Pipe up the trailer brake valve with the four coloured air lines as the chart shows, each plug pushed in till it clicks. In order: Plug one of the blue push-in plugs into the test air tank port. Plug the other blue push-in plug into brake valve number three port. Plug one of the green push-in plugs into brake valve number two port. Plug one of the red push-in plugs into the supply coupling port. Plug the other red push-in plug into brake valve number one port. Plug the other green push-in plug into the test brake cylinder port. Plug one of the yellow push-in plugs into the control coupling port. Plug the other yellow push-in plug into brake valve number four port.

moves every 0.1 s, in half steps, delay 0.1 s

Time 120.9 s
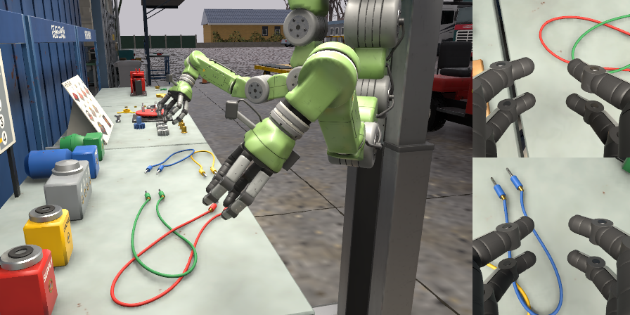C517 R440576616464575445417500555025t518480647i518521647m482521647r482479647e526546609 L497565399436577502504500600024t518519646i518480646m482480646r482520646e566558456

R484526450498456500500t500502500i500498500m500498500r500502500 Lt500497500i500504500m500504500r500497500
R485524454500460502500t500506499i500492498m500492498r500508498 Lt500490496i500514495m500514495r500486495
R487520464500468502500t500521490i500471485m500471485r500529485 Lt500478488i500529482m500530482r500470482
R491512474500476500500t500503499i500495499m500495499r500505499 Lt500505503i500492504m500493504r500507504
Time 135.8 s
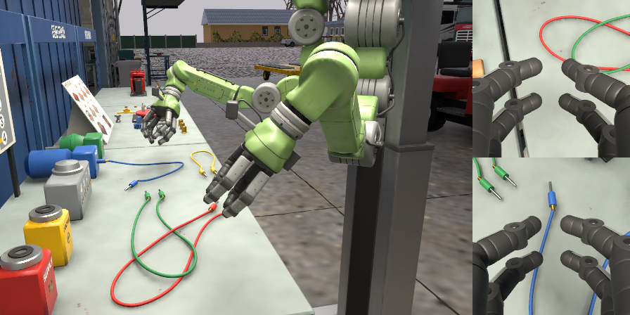C517 R438579563470573439410500544016t518484647i518516647m482516646r482484646e531552590 L497565399436577502504500600016t518516647i518484647m482484646r482516647e566557456

R484524470500496500500
R479534456500494500500
R474540449500494500500
R471542445500494502500
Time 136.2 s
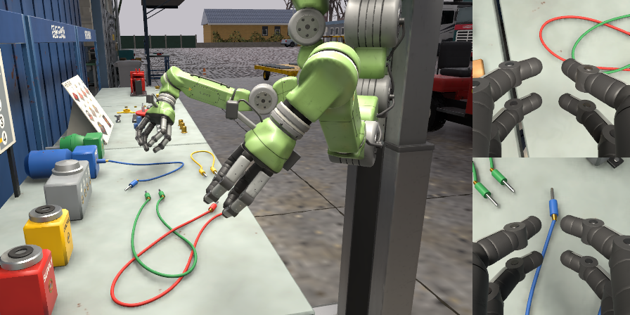C517 R433586554473574438408500540016t518484647i518516647m482516646r482484646e526553588 L497566399436577502504500600016t518516647i518484647m482484646r482516647e566557456

R473542445500494502500
R476548452
R480552459500498500500
R488546473500498502500
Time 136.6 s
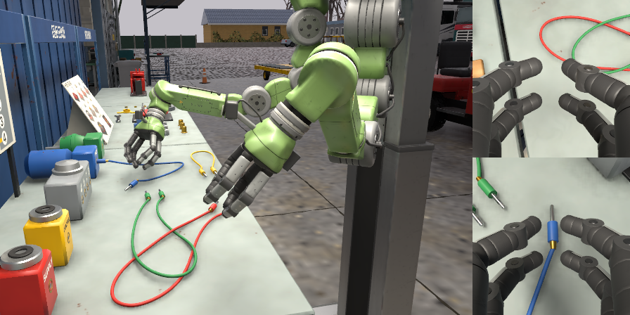C517 R428597543476574437407501536016t518484647i518516647m482516646r482484646e520554585 L497566398436577502504500600016t518516647i518484647m482484646r482516647e566557456

R493538484
R499528494
R500518498500500500500
R502508500
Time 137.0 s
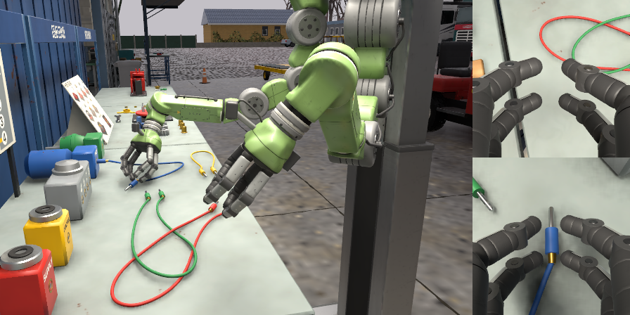C517 R427604540476573437407500536016t518484647i518516647m482516646r482484646e519556584 L497565398436577502504500600016t518516647i518484647m482484646r482516647e566557456

hold
R502500502
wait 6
Rt500506500i500495500m500495500r500505500
hold
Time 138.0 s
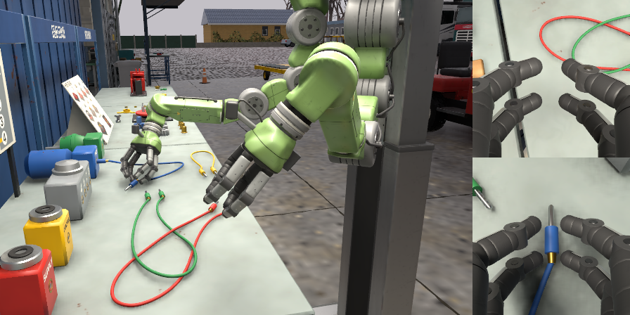C517 R427604540476574437407500536014t518486647i518515647m482515647r482485647e519556584 L497566398436577502504500600016t518516647i518484647m482484646r482516647e566557456

Rt500506500i500495500m500495500r500505500
Rt500506500i500495500m500495500r500505500
Rt500505500i500495500m500495500r500505500
Rt500504500i500495500m500500499r500500499
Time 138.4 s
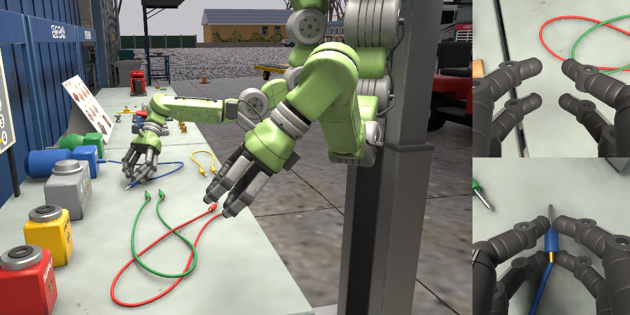C517 R427604540476574437407500536000t518494647i518509647m482511647r482489647e519556584 L497566398436577502504500600016t518516647i518484647m482484646r482516647e566557456

Rt500506500i500495500m500500499r500500499
Ri500494499
Rt500505499i500493499
Rt500504498i500495498m500498500r500502500
Rt500515492i500479489m500482492r500518492
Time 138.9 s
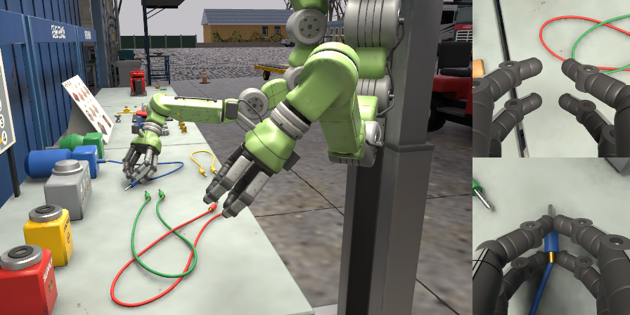C517 R427604540476574437407500536000t518496648i518508649m482512647r482489647e519556584 L497566398436577502504500600016t518516647i518484647m482484646r482516647e566557456

Rt500522487i500470481m500473485r500527485
Rt500524485i500466478m500470482r500530482
Rt500537470i500450455m500453461r500546461
Rt500543460i500445439m500447446r500552446
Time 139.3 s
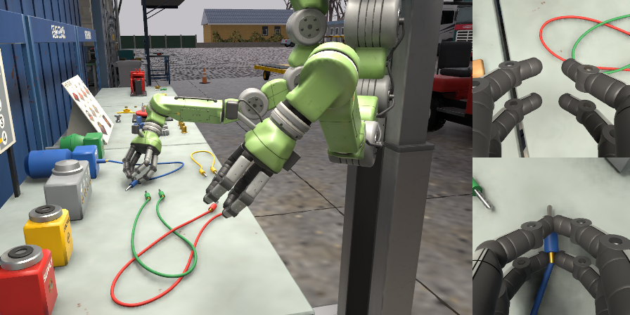C517 R427604540476574437407500536000t518498647i518507647m482509646r482491646e519556584 L497566398436577502504500600016t518516647i518484647m482484646r482516647e566557456

hold
R502492502m500448447r500552447
R502480502t500541462
R505464503t500541463
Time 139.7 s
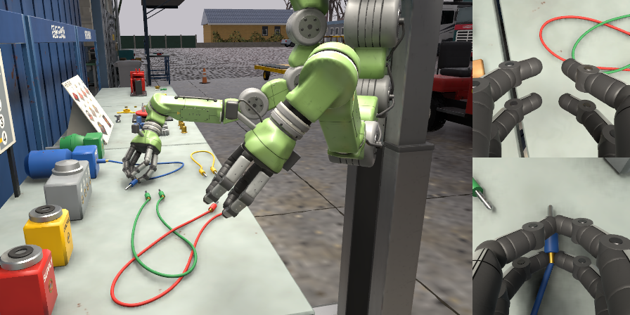C517 R427603540476574437407500536000t518500645i518508647m482509645r482491645e519555584 L497566398436577502504500600016t518516647i518484647m482484646r482516647e566557456

R516444503
R523440505
R525450506
R519468506
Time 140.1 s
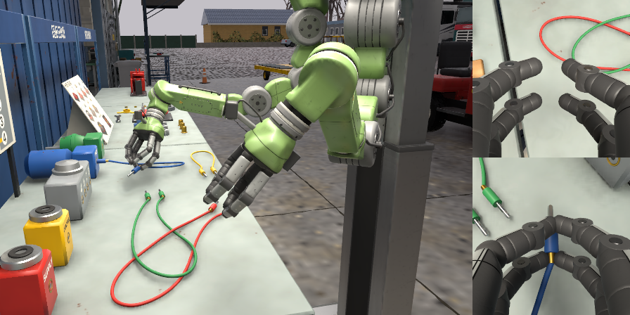C517 R431591541475574437407500536000t518499645i518508647m482509645r482491645e523554584 L497565398436577502504500600016t518516647i518484647m482484646r482516647e566557456

R509486504
hold
hold
hold
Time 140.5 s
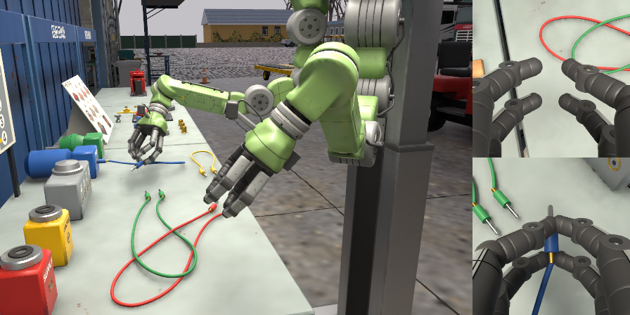C517 R431590541476574437407500536000t518499645i518508647m482509645r482491645e523553584 L497566398436577502504500600016t518516647i518484647m482484646r482516647e566557456

hold
hold
R503498497500510502500
R503498488498520502500
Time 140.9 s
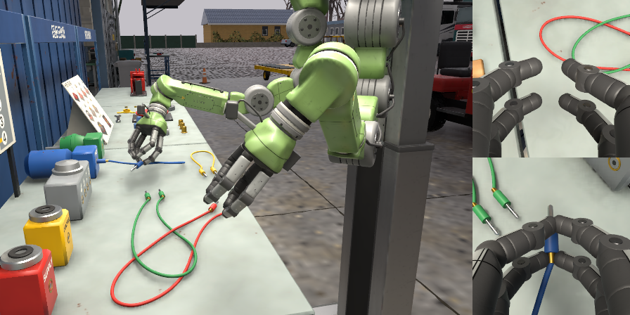C517 R431590541474573437408500539000t518499645i518508647m482509645r482491645e525554584 L497566398436577502504500600016t518516647i518484647m482484646r482516647e566557456

R504498480497530503500
R503496476497540505500e548528488 Le498498500
R503496476497544505500
R501496476497544505500
